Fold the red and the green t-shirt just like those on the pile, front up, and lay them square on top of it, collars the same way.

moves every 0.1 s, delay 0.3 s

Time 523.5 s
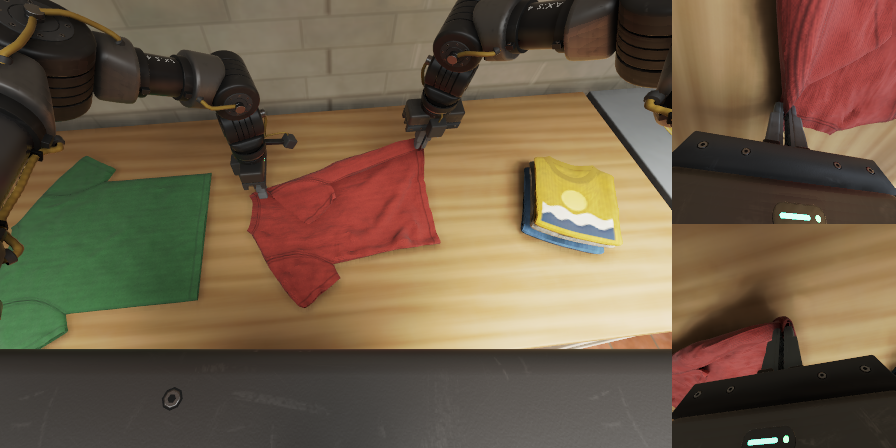C560 R549639387498599515599500512003e585541334 L457658362501600493512493401005e420553332 E500560

R499497505502500500500
hold
hold
R500500500
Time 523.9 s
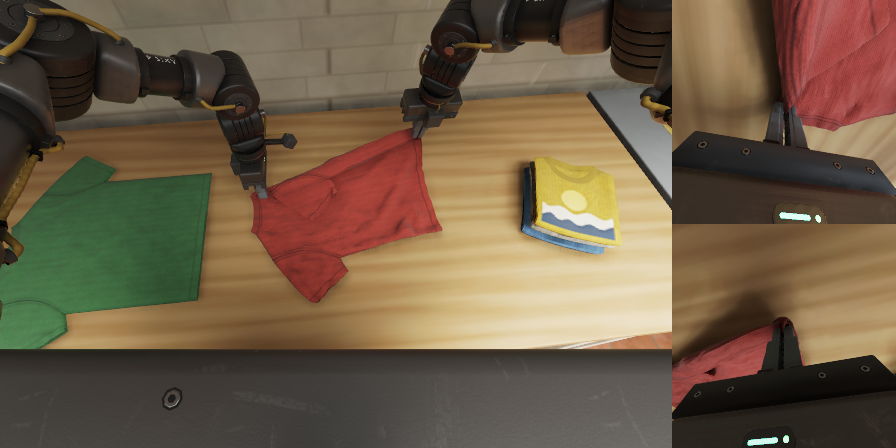C560 R548637392498598520599500512003e583540335 L457658362501600493512493401005e420553332 E500560

hold
hold
hold
R501501500
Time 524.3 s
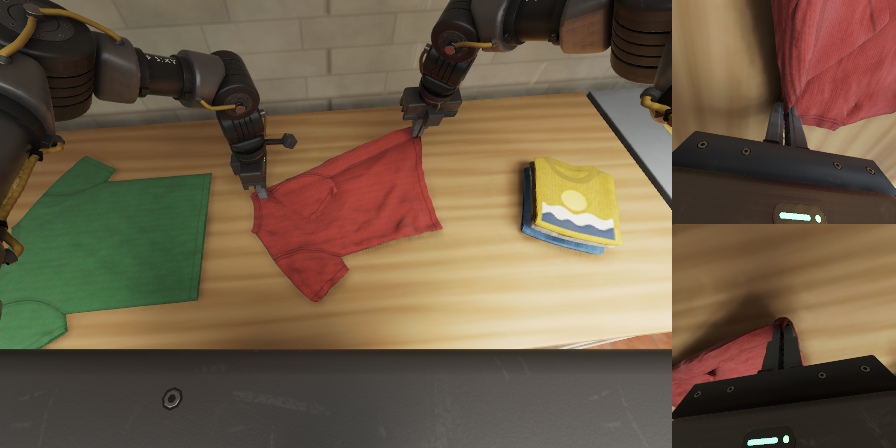C560 R548636393497598521599500512003e583540335 L457658362501600493512493401005e419553332 E500560

R501502501
R500505502
R500507503501500500500
R500510503
R501511503502500500500
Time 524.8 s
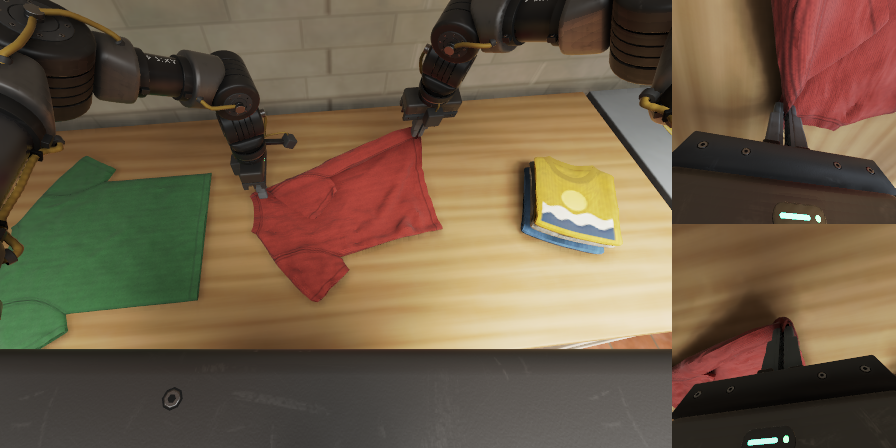C560 R548637393497598521599500512003e583541335 L457658362501600493512493401005e420553332 E500560

R500513502
R500514501502500500500
R500513501
R501512501
